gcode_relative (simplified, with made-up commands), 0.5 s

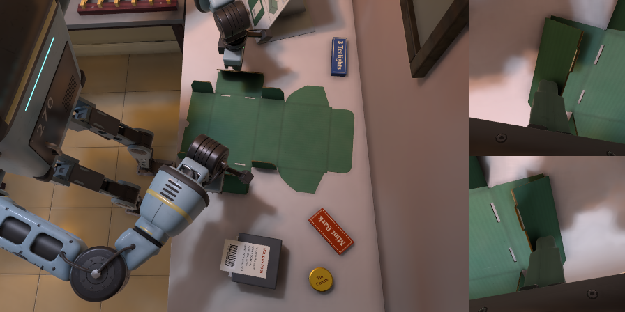R 497 -83 67, 0 -1 -100, 4 -100 1, 0. L 480 265 67, -1 0 -100, 5 -100 0, 0. Base. Camera 660 -291 1005, -14 28 -95, 98 19 -9

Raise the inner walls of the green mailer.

T1 G91 G1 X-1.7 Y23.7 Z-39.4 A0.0 B0.0 C0.0 S0.2
T2 G91 G1 X0.7 Y-24.9 Z-38.8
